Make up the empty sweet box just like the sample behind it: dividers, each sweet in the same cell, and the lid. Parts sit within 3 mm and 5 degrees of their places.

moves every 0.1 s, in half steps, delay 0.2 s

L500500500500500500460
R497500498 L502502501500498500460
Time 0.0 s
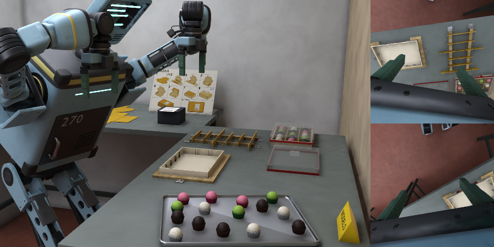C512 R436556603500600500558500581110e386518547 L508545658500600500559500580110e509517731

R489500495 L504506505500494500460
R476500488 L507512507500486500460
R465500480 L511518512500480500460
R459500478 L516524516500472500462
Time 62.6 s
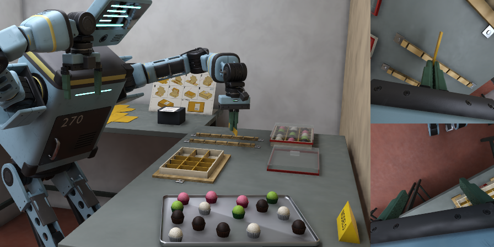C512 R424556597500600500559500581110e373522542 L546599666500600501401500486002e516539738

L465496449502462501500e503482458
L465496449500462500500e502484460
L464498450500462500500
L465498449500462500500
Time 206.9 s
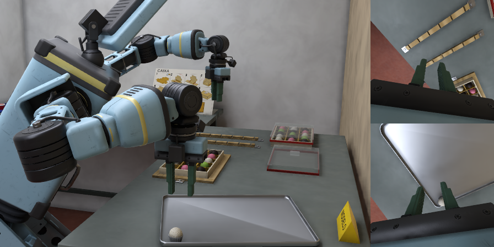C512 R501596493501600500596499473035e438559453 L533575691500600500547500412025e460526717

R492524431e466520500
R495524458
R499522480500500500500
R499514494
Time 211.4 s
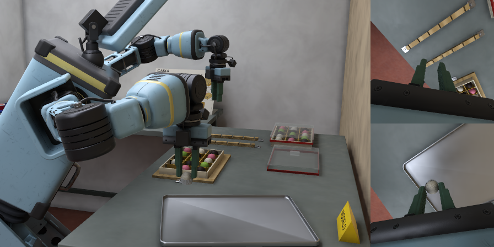C512 R504592521501600500596499473027e458549460 L533575691500600500547500412025e460526717

R487498608
R486500607e575464570
R482502605e571464579
R478502604e566468583
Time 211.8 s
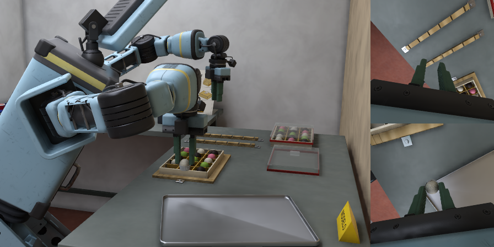C512 R502592544500600500596500473027e476541472 L533575691500600500547500412025e460526717

R476506603e562474593
R474510599e555480595
R472514595e548484592
R475520580
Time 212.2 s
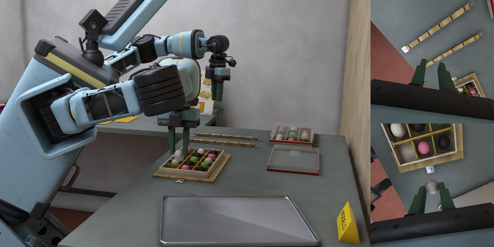C512 R497592567500600500596500473027e491534490 L533575691500600500547500412025e460526717

R479526561
R486526534
R495522511
R499514502
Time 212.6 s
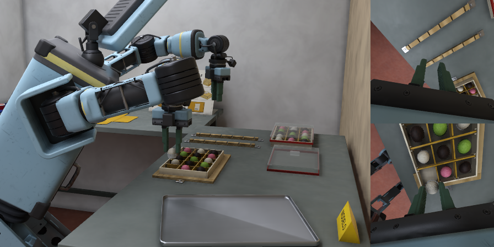C512 R492597585500600500596500473027e500532508 L533575691500600500548500412025e460526717

hold
hold
hold
R501506498
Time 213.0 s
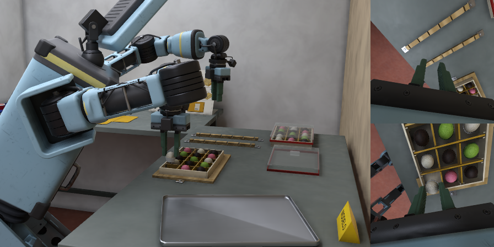C512 R491600587500600501596500473027e501534510 L533575691500600500547500412025e460526717

R501512498
R501520498
R501526498
R500526500
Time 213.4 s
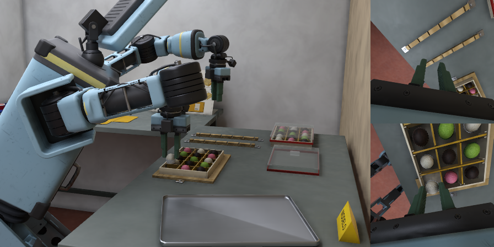C512 R491602586500600500596500473027e501535510 L533575691500600500547500412025e460526717

R500522500
R500514500
R500508500500500500510
R500504500500500500505
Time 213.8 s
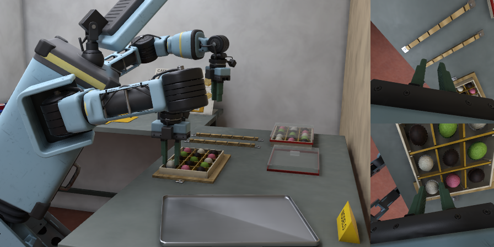C512 R491607586500600500596500473027e502538511 L533575691500600500547500412025e460526717

hold
hold
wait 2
R500490500
R500478500
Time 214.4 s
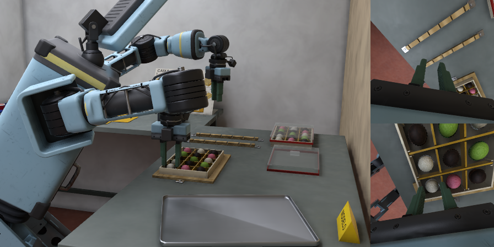C512 R491608586500600500596500473032e502539511 L533575691500600500547500412025e460526717

R500460500e491470496
R501444496
R502428484
R503418471
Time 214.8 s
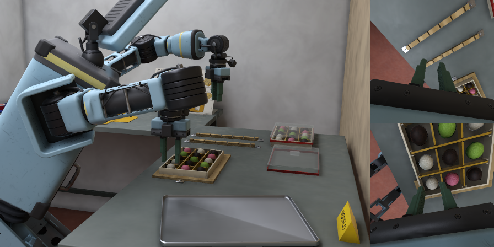C512 R491603586500600500596500473032e501535510 L533575691500600500547500412025e460526717

R506418460
R508426454
R507440456
R506454463
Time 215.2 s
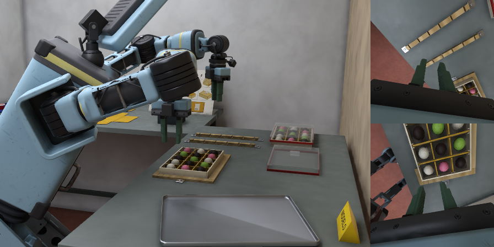C512 R492586581500600501596500473032e496529503 L533575691500600500547500412025e460526717

R504470473e482490477
R503482482e486490485
hold
hold
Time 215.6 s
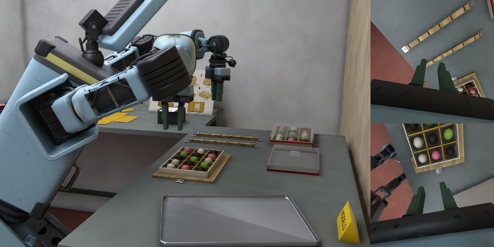C512 R493576572500600501596500473032e491526495 L533575691500600500547500412025e460526717

hold
hold
B500500499
B502501491
B507503477
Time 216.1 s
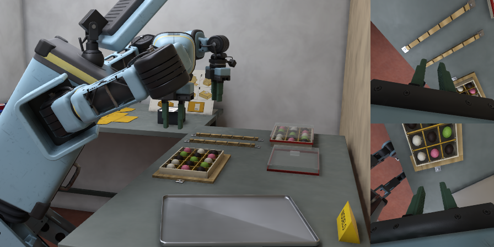C512 R493575571500600500596500473032e490525494 L533575691500600500547500412025e460526717

R503500500 B512505461
B516506448
B518507438
B520507433
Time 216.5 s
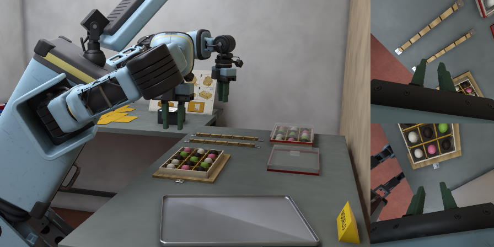C512 R494575567500600500595500467032e486525490 L541575684500600500542500409025e470526714

B520507432
B519507434
B517506442
B514505454
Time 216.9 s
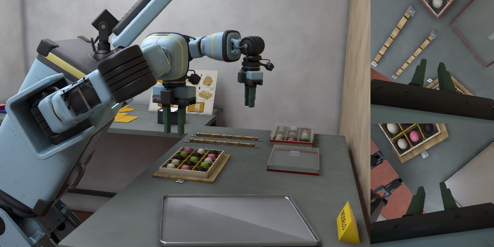C512 R495575552500600500586500449032e471525478 L564575658500600500523500403025e500526701

B509503469
B504501484
hold
hold
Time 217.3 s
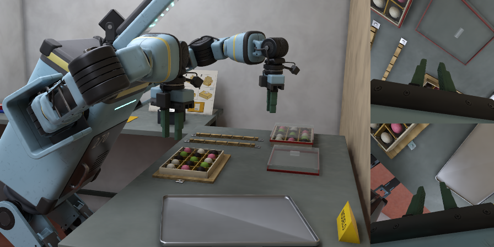C512 R494575541500600500578500437032e459525472 L577575636499600500509500400025e520526688

hold
hold
hold
hold
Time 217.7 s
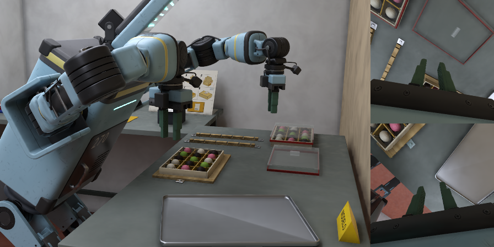C512 R493575541500600500578500437032e459525472 L577575635500600500508500400025e521526687

L505504496500502500507
L512512489500506500500
L521522481500512500500
L531532473500516500500
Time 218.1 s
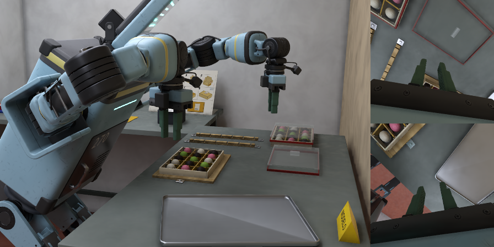C512 R493575541500600500578500437032e459525472 L578575635500600500508500400032e521526687

L543544464500520500500
L549554458500526500500
L549558458500526500500
L545560461500526497500
